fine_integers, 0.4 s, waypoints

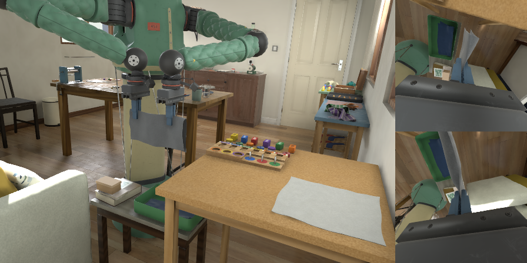R 633 -287 888, 0 1 -100, 56 -83 -1, 3. L 759 -199 888, 0 1 -100, 56 -83 0, 3. Base. Camera 1692 -602 1151, -84 47 -28, 47 88 5
63252,-28712,88804,-29950,-9175,24,271,75885,-19921,88834,-29984,-9211,-50,255,0,0,0

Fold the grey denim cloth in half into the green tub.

58608,-24097,83125,-29661,-9196,163,0,71148,-15209,83087,-29663,-9286,215,0,2,1,1
